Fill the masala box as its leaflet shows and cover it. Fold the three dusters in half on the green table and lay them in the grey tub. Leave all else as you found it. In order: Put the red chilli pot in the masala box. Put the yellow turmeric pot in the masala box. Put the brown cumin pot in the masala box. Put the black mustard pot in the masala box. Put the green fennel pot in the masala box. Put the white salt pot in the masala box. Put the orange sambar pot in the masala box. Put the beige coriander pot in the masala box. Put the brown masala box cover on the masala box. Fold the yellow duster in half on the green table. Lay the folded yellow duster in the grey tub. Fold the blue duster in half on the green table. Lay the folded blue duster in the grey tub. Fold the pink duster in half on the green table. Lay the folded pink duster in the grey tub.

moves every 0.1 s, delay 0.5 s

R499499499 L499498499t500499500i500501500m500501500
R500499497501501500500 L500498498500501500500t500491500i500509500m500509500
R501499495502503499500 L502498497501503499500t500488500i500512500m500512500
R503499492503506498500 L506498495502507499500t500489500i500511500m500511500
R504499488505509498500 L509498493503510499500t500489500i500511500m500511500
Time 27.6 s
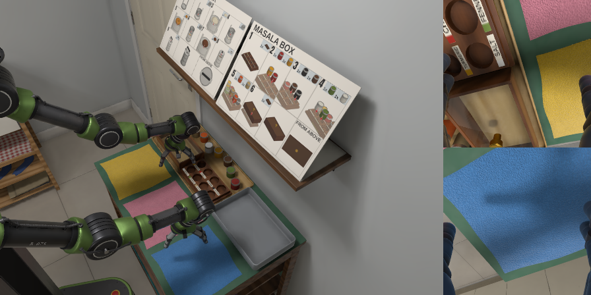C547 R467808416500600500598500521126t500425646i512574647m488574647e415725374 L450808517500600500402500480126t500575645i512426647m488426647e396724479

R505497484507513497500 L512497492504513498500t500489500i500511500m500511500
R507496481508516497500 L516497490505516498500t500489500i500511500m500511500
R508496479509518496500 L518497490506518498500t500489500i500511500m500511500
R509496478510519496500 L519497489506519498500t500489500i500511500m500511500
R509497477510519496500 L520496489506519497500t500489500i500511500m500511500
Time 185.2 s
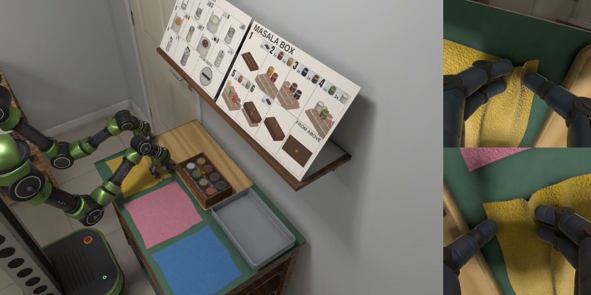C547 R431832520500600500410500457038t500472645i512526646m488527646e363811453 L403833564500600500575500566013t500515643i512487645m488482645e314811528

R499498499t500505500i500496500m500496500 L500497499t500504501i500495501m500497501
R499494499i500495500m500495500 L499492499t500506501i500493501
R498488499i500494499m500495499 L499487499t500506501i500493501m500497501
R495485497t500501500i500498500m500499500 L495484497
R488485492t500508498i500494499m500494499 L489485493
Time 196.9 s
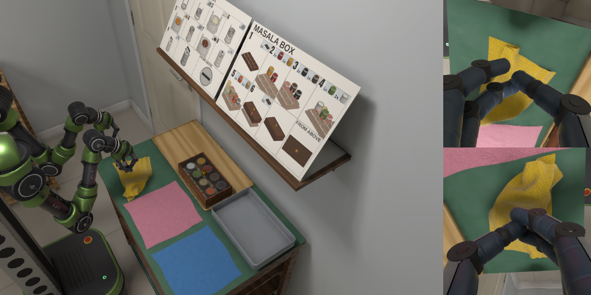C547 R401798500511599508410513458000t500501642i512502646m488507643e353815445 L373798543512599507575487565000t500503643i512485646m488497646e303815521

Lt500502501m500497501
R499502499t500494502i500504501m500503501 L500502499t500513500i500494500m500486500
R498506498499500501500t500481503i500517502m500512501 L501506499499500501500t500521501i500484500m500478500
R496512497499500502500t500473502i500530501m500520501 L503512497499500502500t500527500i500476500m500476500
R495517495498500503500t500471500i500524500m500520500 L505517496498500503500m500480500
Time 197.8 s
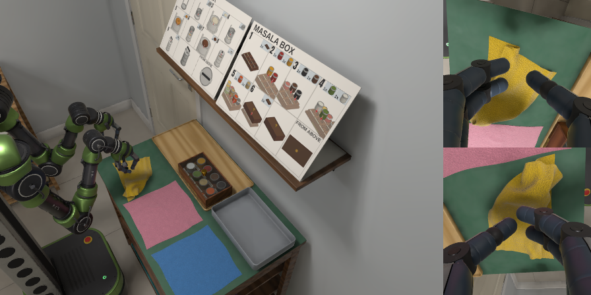C547 R401799499510599507410512458012t500487645i512512648m488519647e352815445 L373799543511599507575487565025t500522645i512480647m488480647e302815520

R493525494497500504500t500500501 L507525494498500504500
R493525494497500504500t500501501i500499500 L507525494497500504500t500499500
R494523494i500499500 L507523495
R494521494498500503500 L506520496498500503500
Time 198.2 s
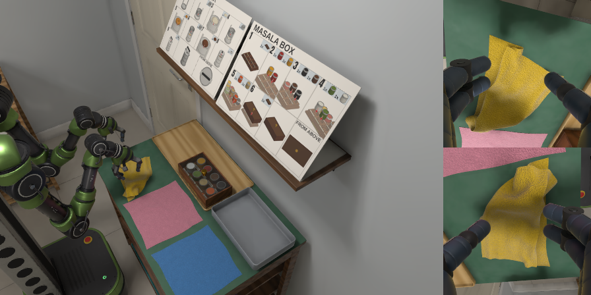C547 R400806498507600505410509458055t500463645i512535647m488535647e350816441 L375806542508600505575491566055t500537645i512465647m488464647e300815520

R496516495 L504516496
R496513496499500502500 L503513497499500502500
R497508498 L502509498499500501500
hold
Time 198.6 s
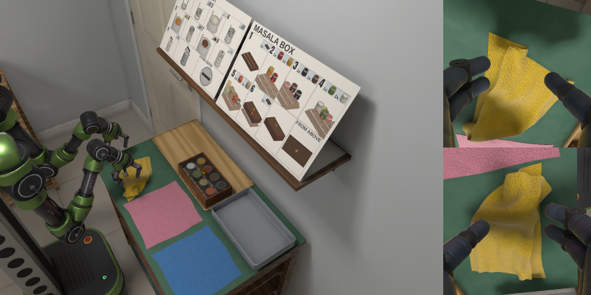C547 R398814496503600502410503457056t500463646i512536647m488536647e346817435 L377814540503600502575496566055t500537645i512465647m488464646e299816519

hold
R499500499
hold
hold
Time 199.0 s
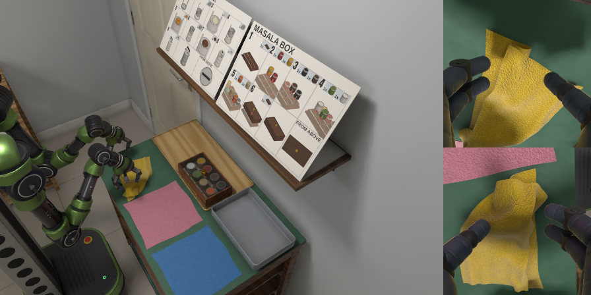C547 R397819495500600501410501457055t500463646i512536647m488536647e344818431 L379819539500600501575499566055t500537645i512465647m488464646e298816519

Rt500501500i500499500m500499500 Li500501499m500501500
R501500501500501500500t500509500i500490500m500491500 L502499500t500491500i500510499m500509500
R502500502t500512500i500488500m500488500 L506500501500500499500t500488500i500512500m500512500
R504500503501503500500t500512500i500487500m500488500 L511500502499500498500t500488500i500512500m500512500
R506500504502504501500t500513500i500487500m500488500 L515500502499501498500t500488500i500512500m500512500
R508500506503506501500t500513500i500487500m500488500 L520499503499501497500t500488500i500512500m500512500
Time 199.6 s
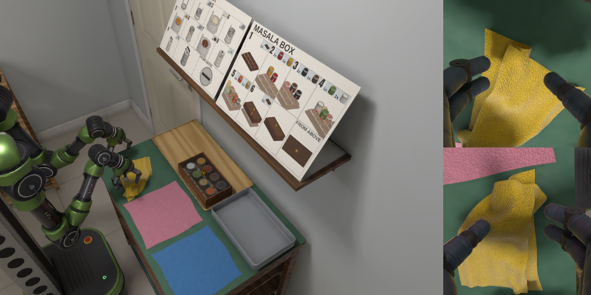C547 R396820494500600501410500457055t500463646i512536647m488536647e343818430 L379820539500600500575500566055t500537645i512465647m488464646e297816519

R510500507504507501500t500511500i500492500m500488500 L524499504499502496500t500489500i500511500m500512500
R511500508505508500500t500506498i500494498m500495499 L526500505498502496500t500497499i500503499m500503499
R511500508505509500500t500503500i500496500m500497500 L528500505498502495500t500491496i500508497m500507497
R511501508505508500500t500505498i500495499m500496499 L527500505498501495500t500498500i500502500m500501500
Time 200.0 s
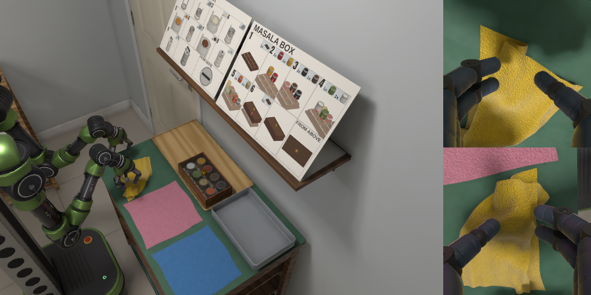C547 R397820495500600501409500459032t500475646i512524647m488524647e344818431 L381820540501600500575500566032t500525645i512477647m488476646e298816519

R511501508504508501500t500511496i500491497m500492497 L528500505498501495500t500491497i500507498m500507498
R511501508504508501500t500501500i500498500m500499500 L528500505498501496500t500487494i500510496m500511496
R511500508504509501500t500496502i500502501m500501501 L528500505499502496500t500502502i500499501m500500501
R511502507504509500500 L528501505499502496500t500502502i500499501m500499501
